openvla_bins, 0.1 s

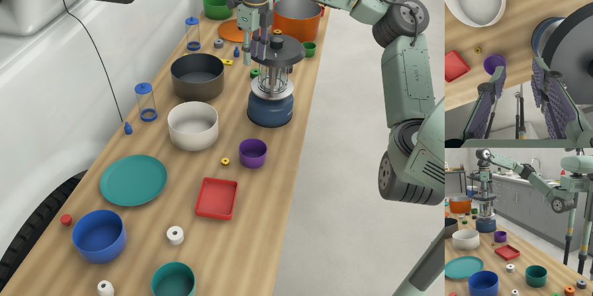R 82 -253 1034, 1 70 71, 64 -55 53, 36. Base. Camera 847, -1 -70 -71

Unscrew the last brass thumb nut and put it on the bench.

134 117 132 127 138 138 77 128 128 128
